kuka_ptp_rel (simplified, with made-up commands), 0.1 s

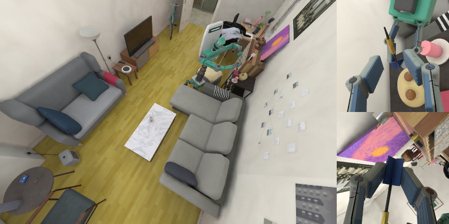R joints 89 -14 93 60 125 11 109, 527 362 1118, 16 98 -11, -83 8 -55, 20. L joints 144 91 66 134 88 49 -28, 454 363 1182, 80 -43 -41, -58 -41 -70, 30. Torso joints 282. Base. Camera 1170 -1967 2538, -33 32 -89, 56 82 8

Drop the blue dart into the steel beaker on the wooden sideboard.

R: PTP_REL {A1 -0.04, A2 0.02, A3 0.05, A4 -0.01, A5 -0.01, A6 0.04, A7 -0.04}
R: GRIP(0.0)
L: PTP_REL {A1 -0.19, A2 -0.78, A3 -0.23, A4 -0.19, A5 -0.51, A6 -0.49, A7 0.70}
